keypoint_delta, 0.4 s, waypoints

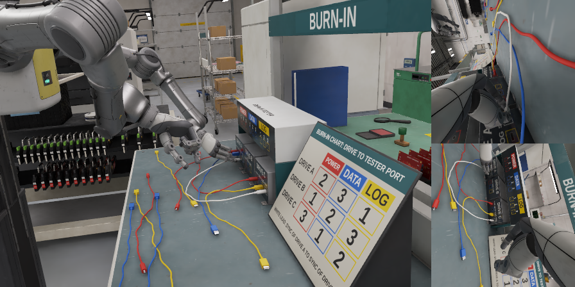R -90 316 941, 42 82 -39, 70 -1 72, 15, tips 15 29 134, 16 72 135, 7 47 80, -11 43 71. L 37 478 1416, 87 48 6, -9 5 99, 1, tips 16 -36 135, 19 -58 136, 7 -48 67, -11 -46 60. Base. Camera 523, -2 28 96, 100 7 0

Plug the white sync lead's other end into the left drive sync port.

R500500500497500497503500503t500500500i499501500m500500500r500501500 L505500501501499496500500505t500482494i501516493m500500501r500501500 B500500500
